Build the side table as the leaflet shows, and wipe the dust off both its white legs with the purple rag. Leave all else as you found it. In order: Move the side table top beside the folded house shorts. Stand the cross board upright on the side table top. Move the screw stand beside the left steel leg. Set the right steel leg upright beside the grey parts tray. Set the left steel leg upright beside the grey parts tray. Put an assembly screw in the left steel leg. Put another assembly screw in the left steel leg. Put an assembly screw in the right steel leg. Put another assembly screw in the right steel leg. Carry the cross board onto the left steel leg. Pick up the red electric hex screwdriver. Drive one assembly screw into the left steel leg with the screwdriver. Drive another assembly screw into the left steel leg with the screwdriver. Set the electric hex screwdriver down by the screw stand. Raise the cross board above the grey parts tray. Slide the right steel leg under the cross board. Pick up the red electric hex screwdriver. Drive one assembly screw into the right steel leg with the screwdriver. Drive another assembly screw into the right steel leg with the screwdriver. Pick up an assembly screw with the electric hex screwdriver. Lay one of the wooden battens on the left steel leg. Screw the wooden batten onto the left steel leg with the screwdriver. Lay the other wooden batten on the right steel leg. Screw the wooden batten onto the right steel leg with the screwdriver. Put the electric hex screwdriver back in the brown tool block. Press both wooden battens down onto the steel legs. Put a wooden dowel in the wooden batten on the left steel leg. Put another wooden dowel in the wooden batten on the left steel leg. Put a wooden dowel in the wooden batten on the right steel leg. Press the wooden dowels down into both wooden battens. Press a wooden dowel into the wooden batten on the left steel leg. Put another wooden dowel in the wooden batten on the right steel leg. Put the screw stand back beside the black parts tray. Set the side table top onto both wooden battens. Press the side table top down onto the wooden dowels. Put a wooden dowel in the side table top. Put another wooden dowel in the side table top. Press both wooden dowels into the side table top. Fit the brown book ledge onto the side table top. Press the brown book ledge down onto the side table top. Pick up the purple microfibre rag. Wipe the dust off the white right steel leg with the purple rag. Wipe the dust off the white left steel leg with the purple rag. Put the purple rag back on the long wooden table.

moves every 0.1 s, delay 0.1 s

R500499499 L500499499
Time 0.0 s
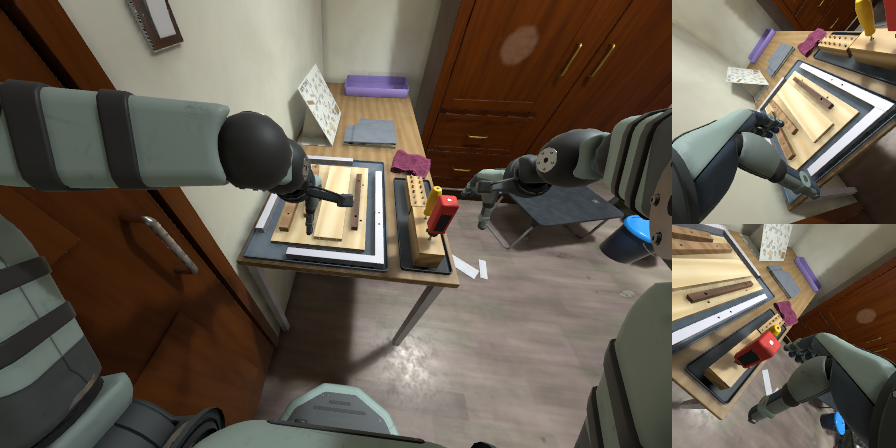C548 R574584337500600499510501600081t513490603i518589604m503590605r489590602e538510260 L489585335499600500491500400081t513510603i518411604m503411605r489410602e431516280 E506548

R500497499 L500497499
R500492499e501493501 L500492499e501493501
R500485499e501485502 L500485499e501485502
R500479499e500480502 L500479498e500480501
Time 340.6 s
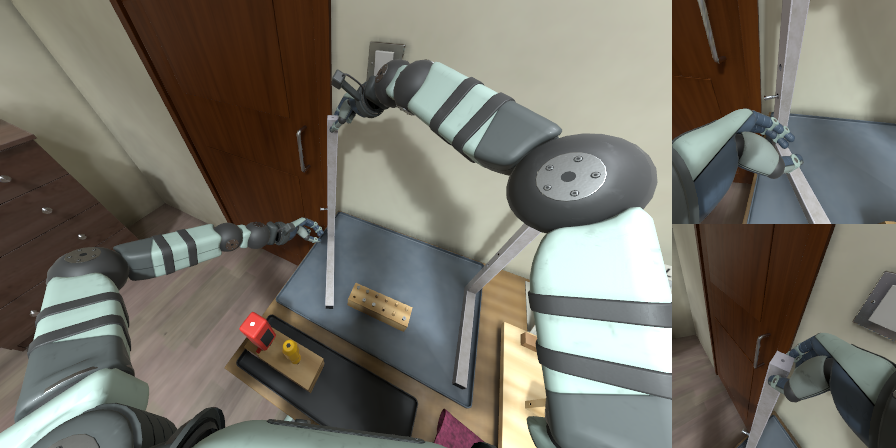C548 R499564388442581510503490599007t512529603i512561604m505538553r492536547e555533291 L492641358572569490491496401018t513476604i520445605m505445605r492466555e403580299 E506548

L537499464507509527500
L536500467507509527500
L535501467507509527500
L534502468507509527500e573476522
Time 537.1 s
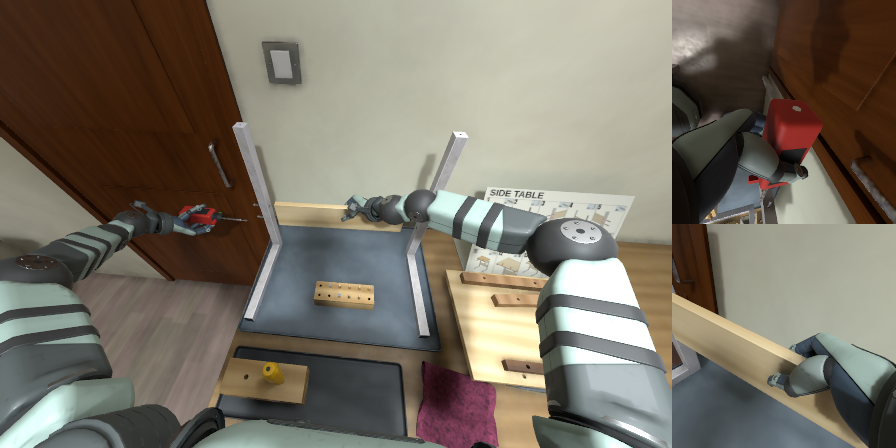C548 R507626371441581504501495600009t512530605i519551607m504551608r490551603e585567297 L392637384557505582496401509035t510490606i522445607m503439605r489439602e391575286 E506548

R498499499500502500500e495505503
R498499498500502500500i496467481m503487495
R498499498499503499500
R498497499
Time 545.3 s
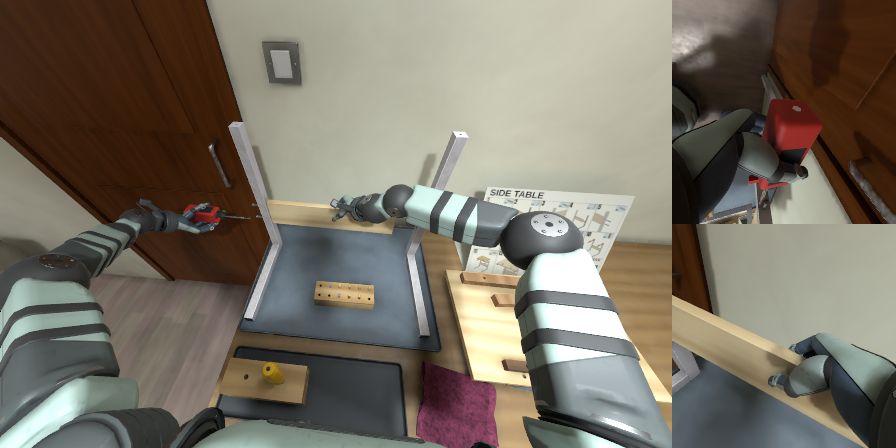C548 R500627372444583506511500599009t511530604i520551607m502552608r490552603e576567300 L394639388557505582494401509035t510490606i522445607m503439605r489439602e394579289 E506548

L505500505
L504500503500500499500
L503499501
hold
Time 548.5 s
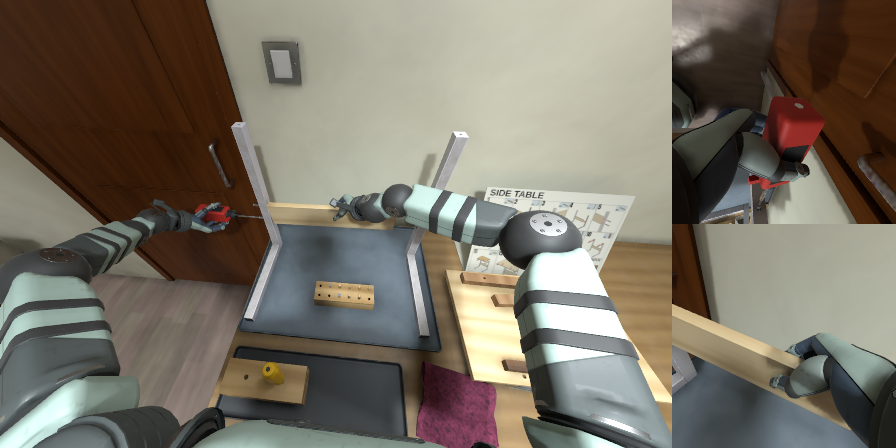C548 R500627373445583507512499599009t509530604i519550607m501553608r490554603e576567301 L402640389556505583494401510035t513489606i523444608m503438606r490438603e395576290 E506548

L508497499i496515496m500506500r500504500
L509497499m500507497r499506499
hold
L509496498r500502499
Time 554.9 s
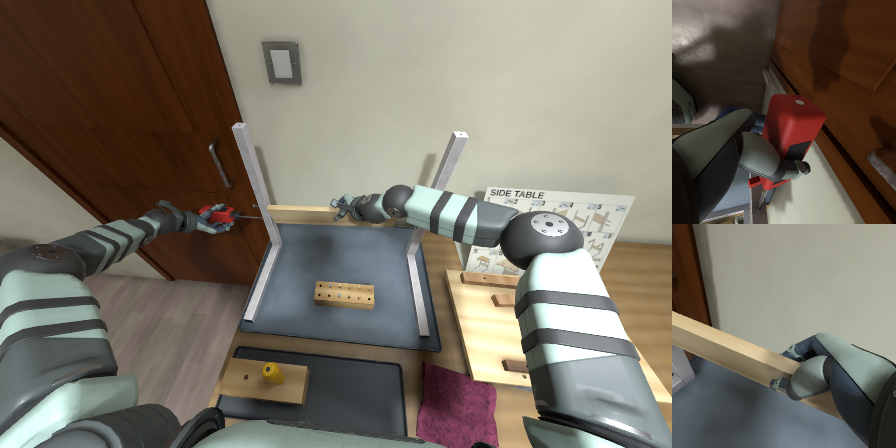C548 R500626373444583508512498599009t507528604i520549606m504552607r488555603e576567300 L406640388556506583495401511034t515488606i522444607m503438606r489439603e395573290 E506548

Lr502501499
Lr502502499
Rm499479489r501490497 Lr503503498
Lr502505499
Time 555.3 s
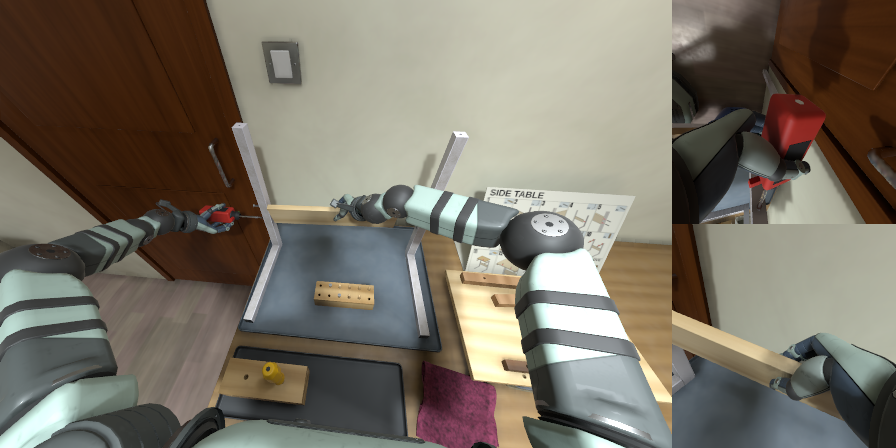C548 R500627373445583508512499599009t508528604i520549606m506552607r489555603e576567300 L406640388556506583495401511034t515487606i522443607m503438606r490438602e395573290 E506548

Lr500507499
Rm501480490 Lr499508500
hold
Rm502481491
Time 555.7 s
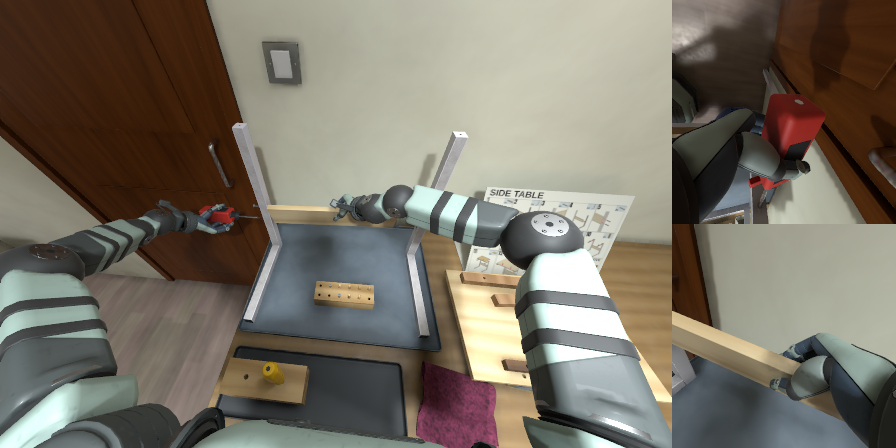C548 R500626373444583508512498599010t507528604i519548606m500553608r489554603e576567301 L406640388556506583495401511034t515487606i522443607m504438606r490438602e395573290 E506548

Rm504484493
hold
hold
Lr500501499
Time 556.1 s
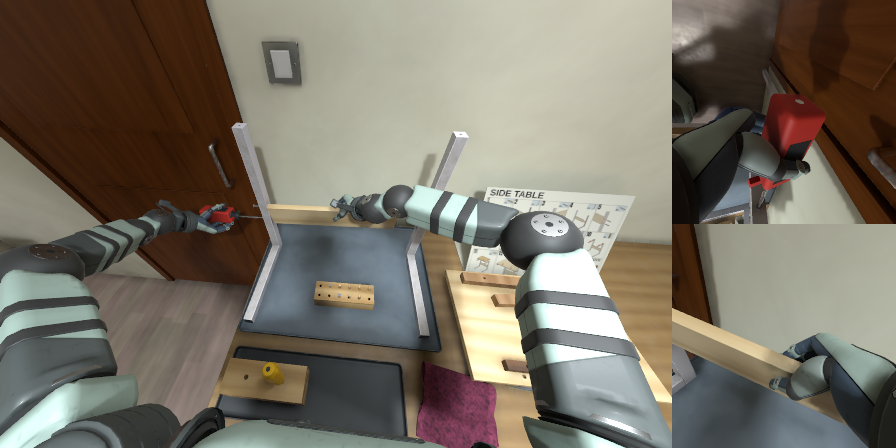C548 R500627373444583508512499599010t508528604i519548606m500553608r489554603e576567300 L406640388556506583495401511034t515487606i522443607m504438606r490438603e395573290 E506548

Lr499502499
Rm504483492 L510495500r499504498
Lr499506499
Rm503481491 Lr500507499
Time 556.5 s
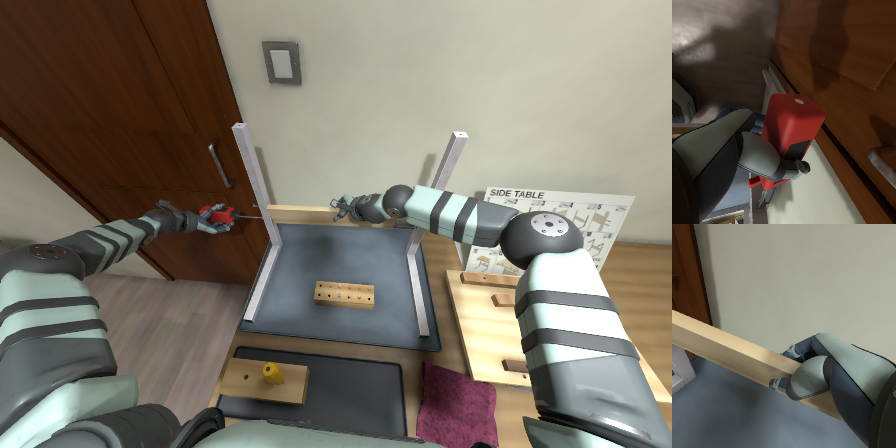C548 R500627373445583508512499599010t508528604i520549606m503553608r489554603e576567300 L406640388556506583495401511034t515487606i522443607m504438606r489438602e395573290 E506548

Rm501480490 Lr501508499
Rm499478489
hold
Rm503482492
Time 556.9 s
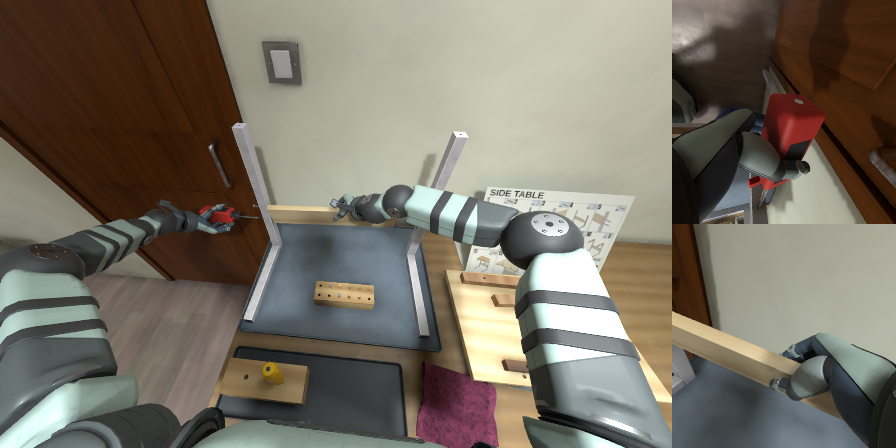C548 R500626373445583508512498599010t508528604i520548606m501553607r489554603e576567301 L406640388556507583495401511034t515487606i522443607m504438606r489438602e395573290 E506548

hold
hold
Rm501479490
hold
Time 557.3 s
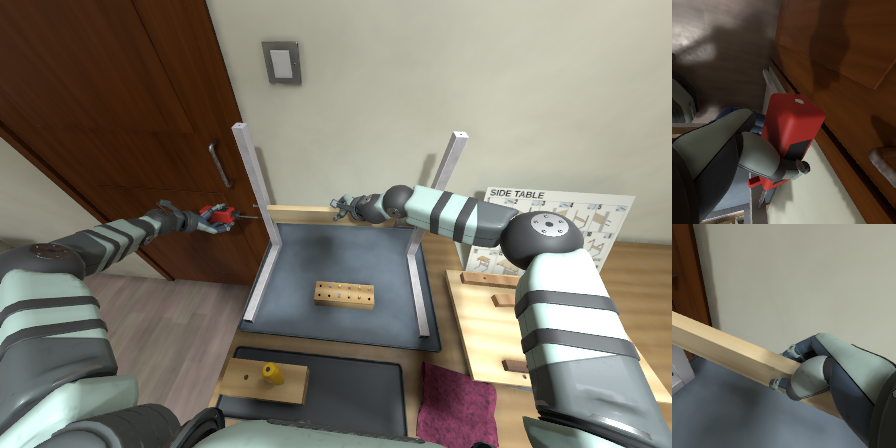C548 R500627373445583508512498599010t508528604i520548606m504553608r489555603e576567300 L406640388556506583495401511034t515487606i522443607m503439606r489438602e395573290 E506548

hold
Rm503483492 L509495499
hold
hold
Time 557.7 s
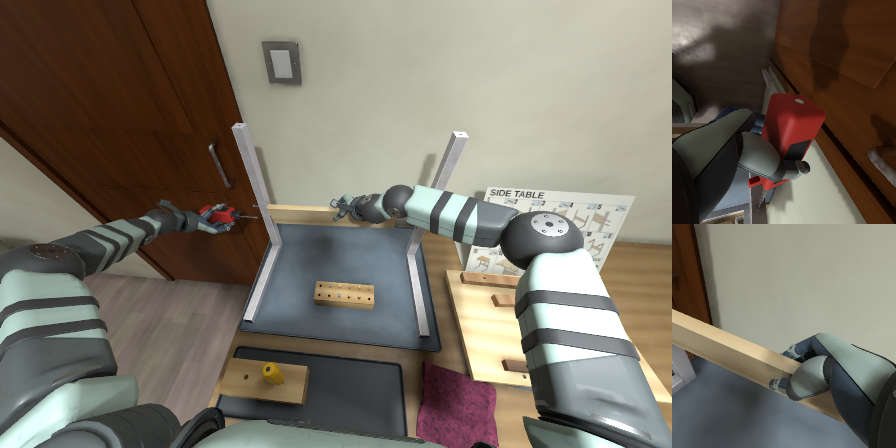C548 R500627373444583508512499599010t508528604i519548606m500553608r489554603e576567300 L406640388556506583495401511034t515487606i522443607m503439606r489438602e395573290 E506548

hold
hold
hold
L510495500
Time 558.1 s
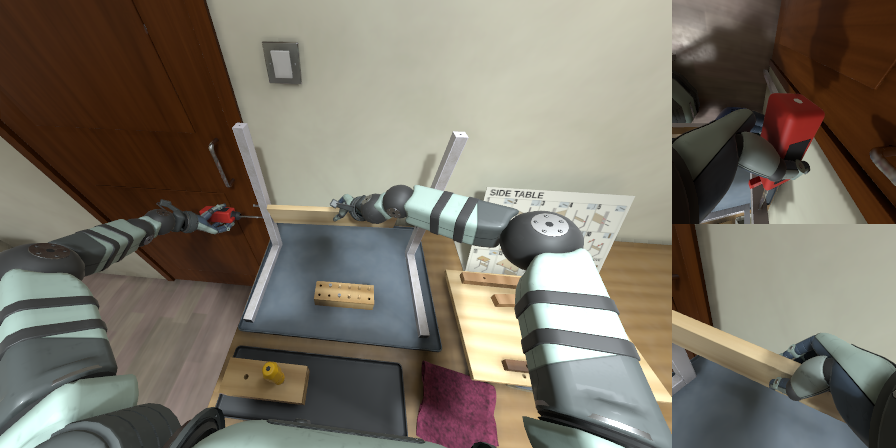C548 R500626373445583508512498599010t508528604i519548606m500553608r489554603e576567301 L406640388556507583495401511034t515487606i522443607m504439606r489438602e395573290 E506548

hold
hold
L509494500
hold
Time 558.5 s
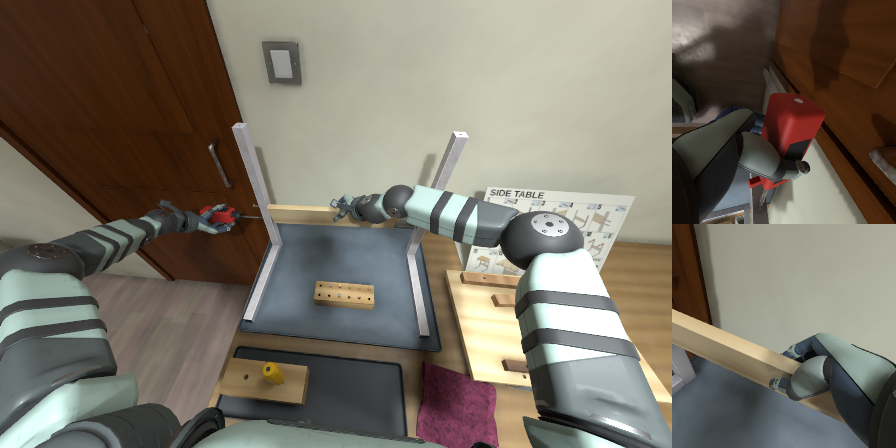C548 R500627373445583508512499599010t508528604i519548606m500553608r489554603e576567301 L406640388556506583495401511034t515487606i522443607m504439606r489438602e395573290 E506548

hold
hold
hold
hold
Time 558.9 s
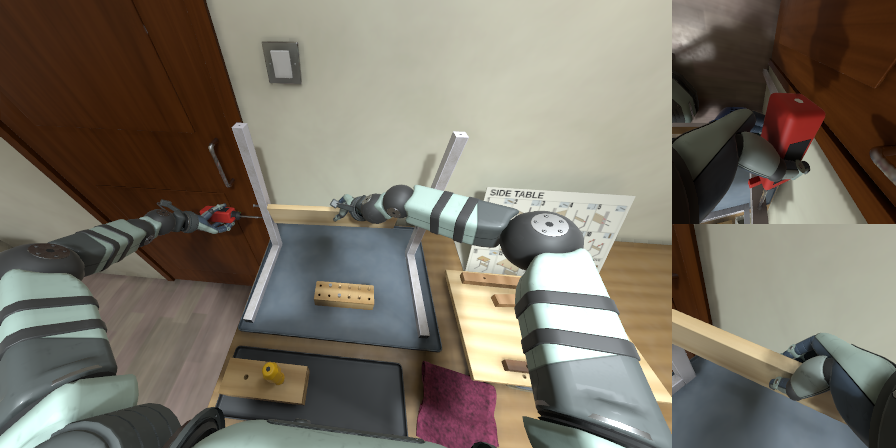C548 R500627373445583508512499599010t508528604i519548606m500553608r489554603e576567300 L407640388556506583495401511034t515487606i522443607m504439606r489438602e395573290 E506548

hold
hold
L510495499
hold
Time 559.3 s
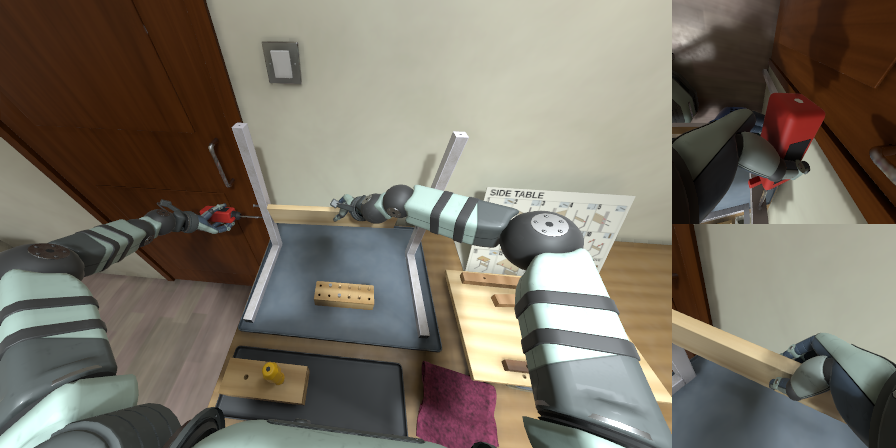C548 R500627373445583508512499599010t508528604i519548606m500553608r489554603e576567300 L407640388556506583495401511034t515487606i522443607m504439606r489438602e395573290 E506548

L510494500
hold
hold
hold
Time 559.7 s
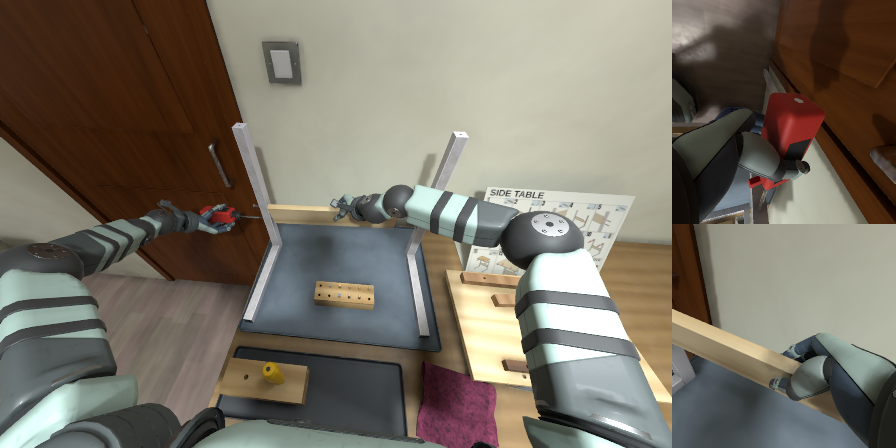C548 R500627373445583508512499599010t508528604i519548606m500553608r489554603e576567300 L407640388556506583495401511034t515487606i522443607m504439606r489438602e395573290 E506548

hold
R495499496 L506495500
R497499496m504484493 L502496501
R498499496 L497496501
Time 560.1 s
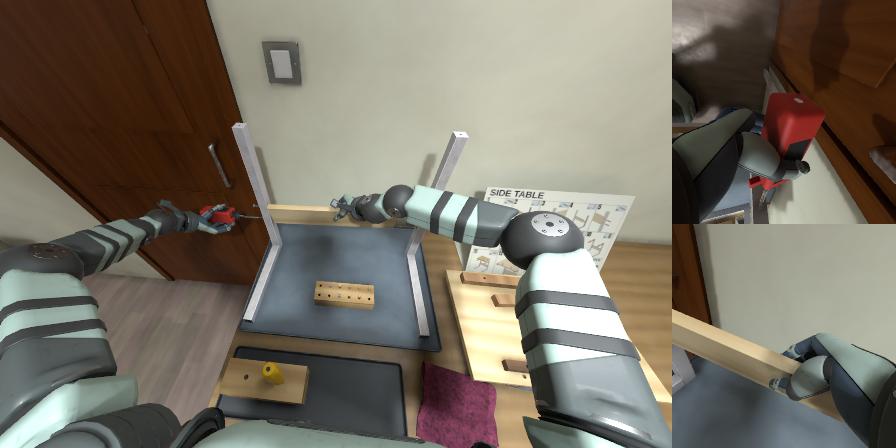C548 R500626372444583508512499599010t508528604i519548606m500553608r489554603e576567300 L406640388556506583495401511034t514487606i522443607m504439606r489438602e395573290 E506548

R500499497 L493496501
Rm503482492 L487496501
L483497500
R503498498 L489498498
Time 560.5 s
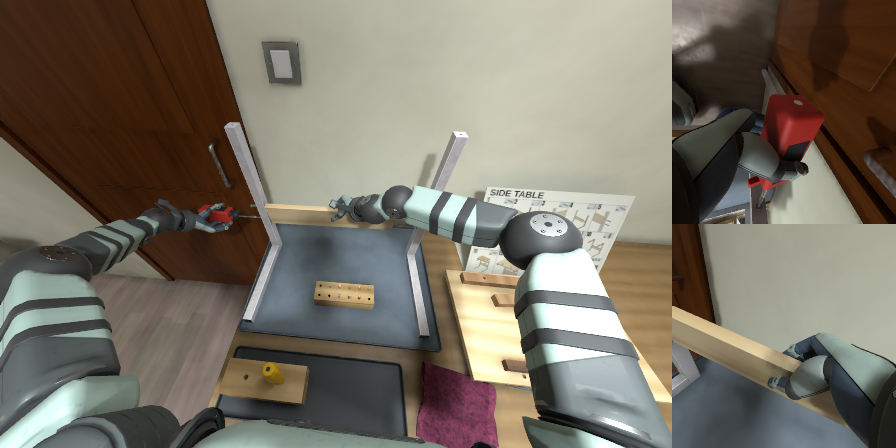C548 R499627372444583507511499599009t512529604i520551607m503552608r490552603e576567301 L403640389556505582494401510034t512488606i522444607m503439606r489438602e395576291 E506548

Rt513548461i495470484m500481490
hold
hold
Rt511548461i495469483m504488495
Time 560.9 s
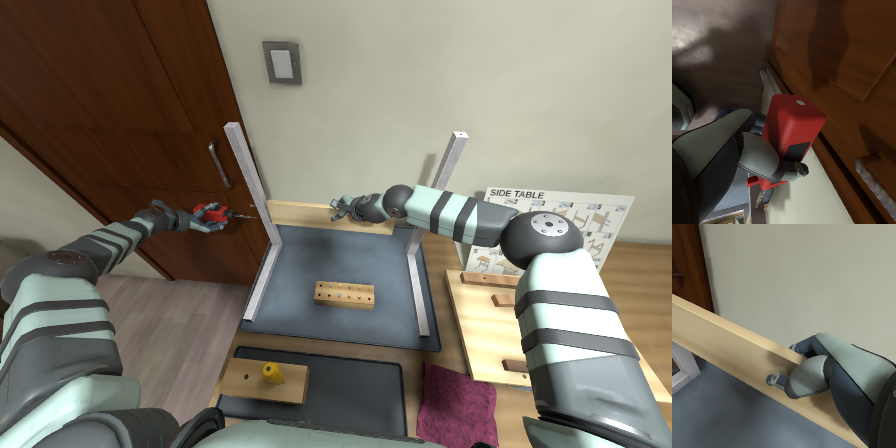C548 R500627372444583505510500600009t515529604i519551607m499550607r489550602e576567301 L400640390556504582493401509034t512488606i522444607m503439606r489439602e395578291 E506548

hold
Ri495467481
Rt506545462i494465480m502485492r500497499
hold
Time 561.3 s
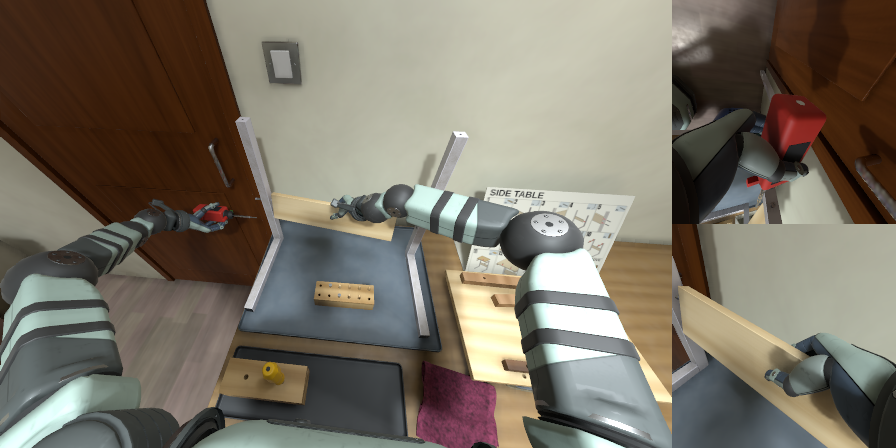C548 R500627372444583505510500599008t519532604i520554607m502550608r490548602e576567300 L400640389556504582493401509034t512488606i522444607m503439606r489439602e395578291 E506548

hold
Rt505545463m502486493
hold
hold
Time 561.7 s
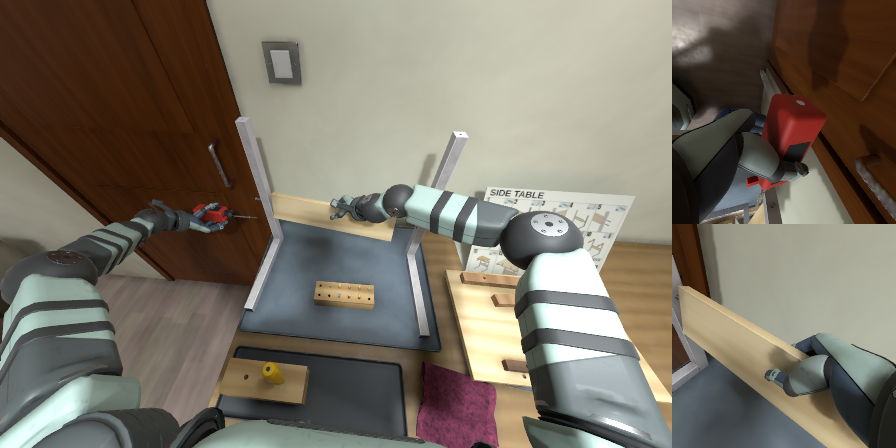C548 R500627372444583506510500599007t519532604i520554607m501550607r489548602e576567301 L400640389556504582493401509034t512488606i522444607m503439606r489439602e395578291 E506548

Rt504545463m503488494 L501496498
R502498499501500500500 L500493499501500501500
R502498500502500500500 L499491499502499501500
R502498500503499500500m502486493 L499489499503499500500
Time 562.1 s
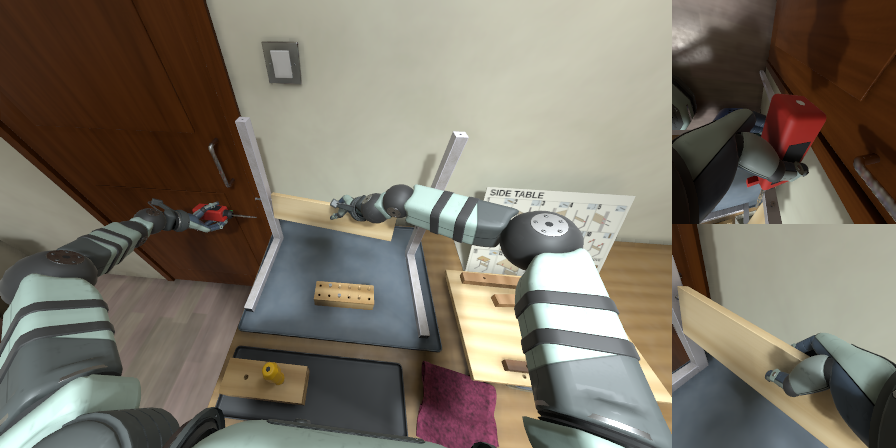C548 R500627372444583506510500599008t518532604i520554607m502550607r489548602e576567300 L400639390556504582494401509034t512488606i522444607m503439606r489439602e395578290 E506548

R502499500503498500500t504545464m502485493r501497499 L498488499503499500500
R502499501503498500500 L498487499503500501500
R502499502504498500500 L497487500504500501500
R503498501504499500500t502545464 L497487500504499501500
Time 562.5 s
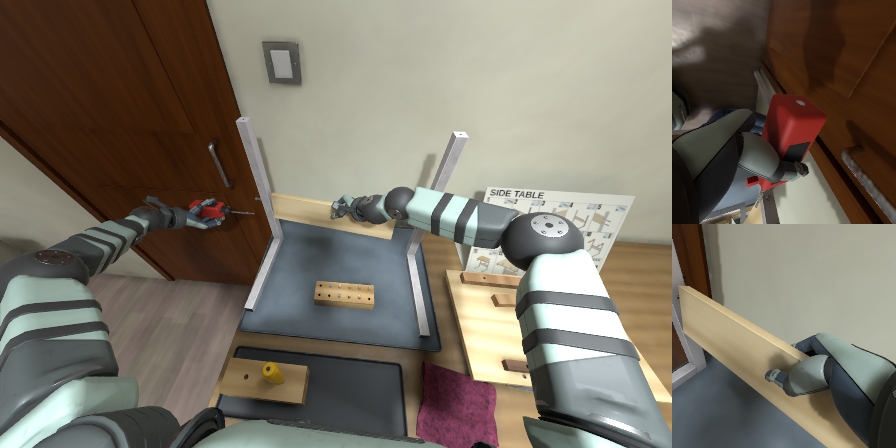C548 R500627373445583508507495600008t518532604i520554607m503550607r490548602e577568300 L398635390556500583494400503034t512488606i522444607m503439606r489439602e394576289 E506548

R502498500503499500500 L498487499503499501500
R502498500503498500500 L498487499503500500500
R502498501504498500500 L498488499503500500500
R503499501504498500500 L498487500503499501500
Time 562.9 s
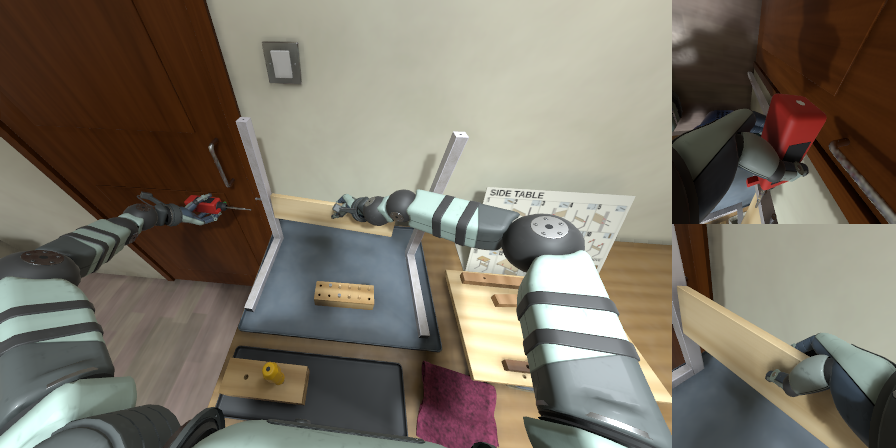C548 R501627374445583511504490599008t518532604i520554607m503551608r490549602e578568300 L396630391555496583495400498034t512488606i522444607m503439606r489439602e393575288 E506548

R502499501503498500500 L498487500504499501500
R502498501503498500500t502545464 L498488499504500501500
R501498500503498500500 L498488499503500501500
R502498500503498500500 L498490499502499500500
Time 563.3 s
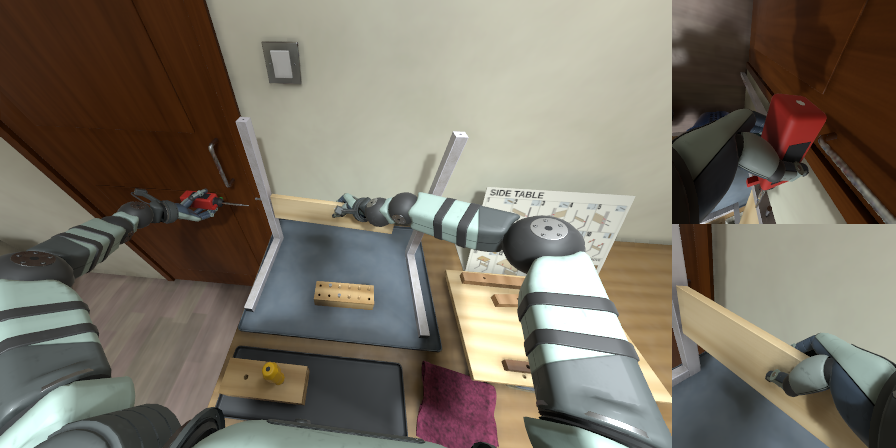C548 R501628376445582513502486599008t517532604i520554607m503551608r490549602e578569300 L395626392554492584496400494034t512488606i522444607m503439606r489439602e392574287 E506548

R502498500503498500500t501545465 L500493499
R502498500503498500500 L501495498501500500500
hold
hold
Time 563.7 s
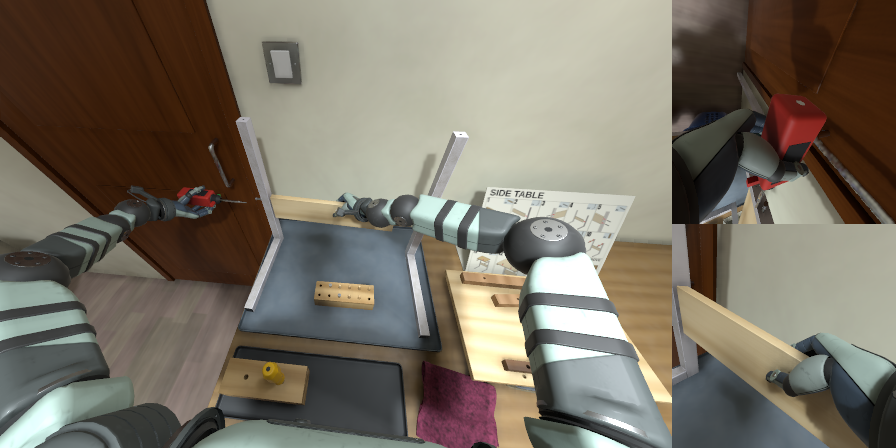C548 R501628377445582515499482598008t517531604i520554607m503551608r490549602e579569300 L394624392554490584496400491034t512488606i522444607m503439606r489439602e392573286 E506548

R501498498
hold
Rt500545465r501497499
hold
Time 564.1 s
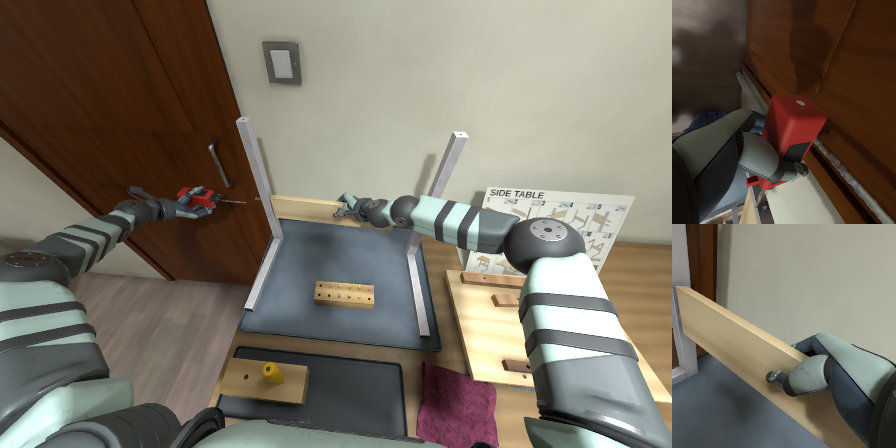C548 R501628377445582515499482598008t517531604i520554607m503551608r490549602e579570300 L394624392554490584496400491034t512488606i522444607m503439606r489439602e392573286 E506548

hold
hold
hold
hold
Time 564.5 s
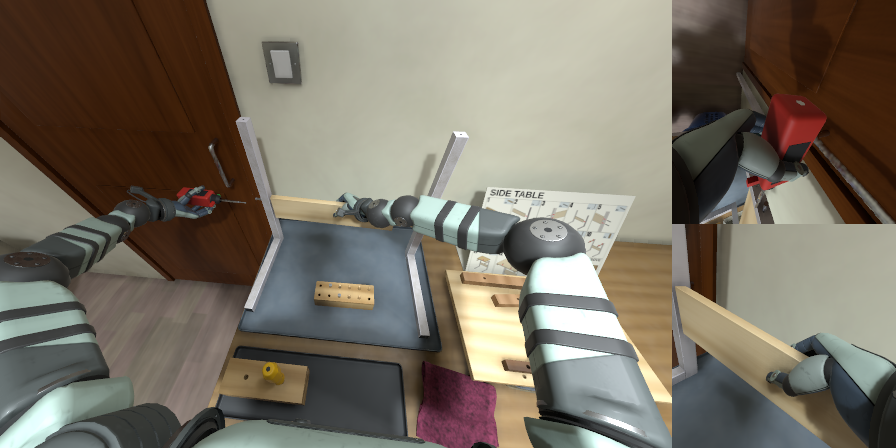C548 R501628377445582515499482598008t516531604i520554607m502551608r490549602e579570300 L394624392554490584496400491034t512488606i522444607m503439606r489439602e392573286 E506548

hold
hold
hold
R501498498500499500500 L504498502
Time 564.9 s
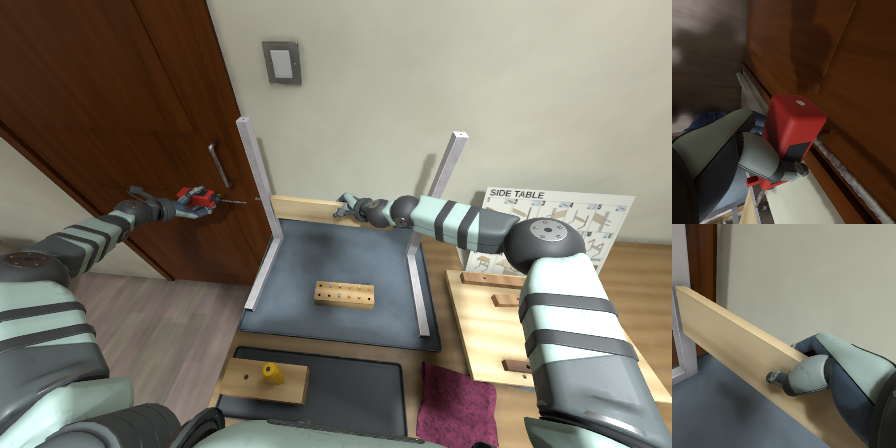C548 R501628377445582515499482598008t516531604i520554607m502551608r490549602e579570300 L394624392554490584496400491034t512488606i522444607m503439606r489439602e391573286 E506548

R501498498499499501500 L507499505
R501498499 L509499507
R501498499499499500500 L508498507
R501497498499499500500t500545465r500498500 L508498506
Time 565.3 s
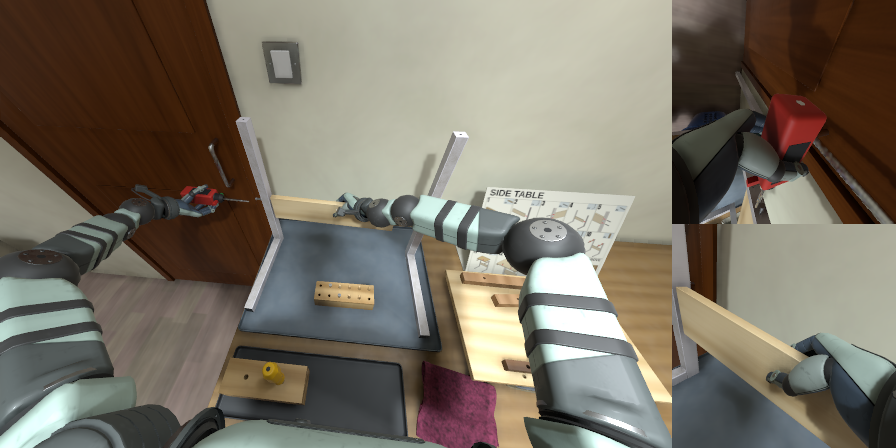C548 R501628377444582514499483599008t516531604i520554607m502551608r491549602e578570300 L396624395554490584496400491034t512488606i522444607m503439606r489439602e394575289 E506548

R501497498499499500500 L508498505
L506498502
Rr500496499
hold
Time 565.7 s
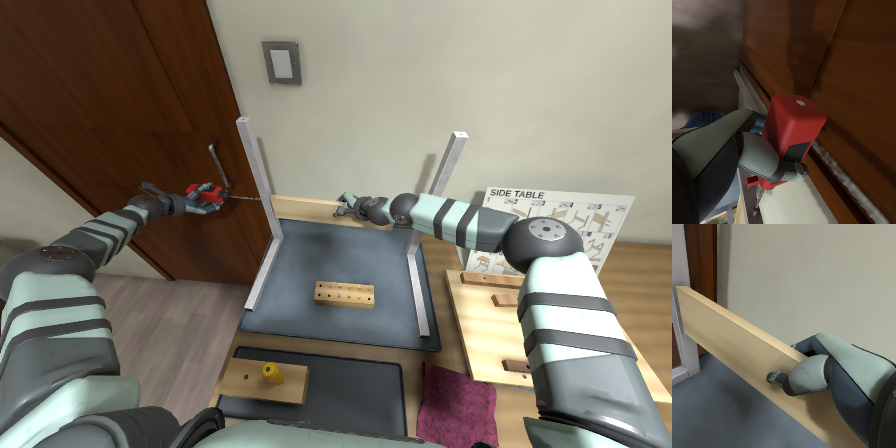C548 R501628377445582512498484599008t515531604i520554607m502551608r490550603e578569300 L398625398554490584496400491034t512488606i522444607m503439606r489439602e396576291 E506548

hold
hold
L501497498
Ri494464479r501495499
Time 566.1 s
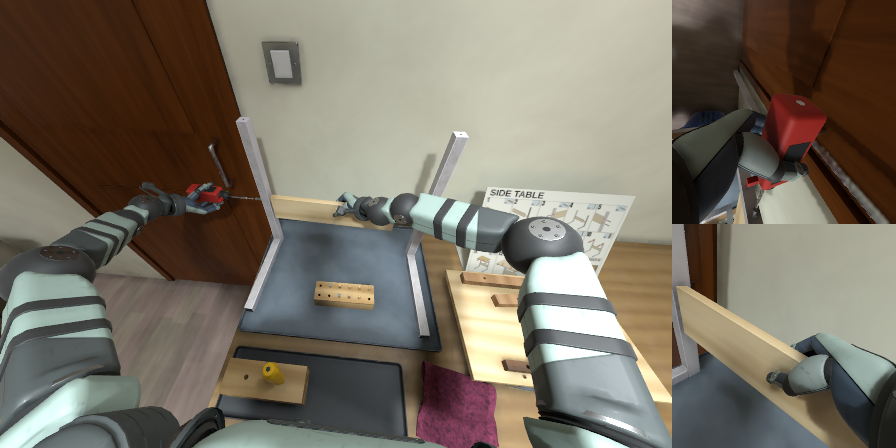C548 R501628377445582512498484599008t515531604i520554607m502551608r490549603e578569300 L398625398554490584496400491034t512488606i522444607m503439606r489439602e396576291 E506548

hold
hold
hold
hold
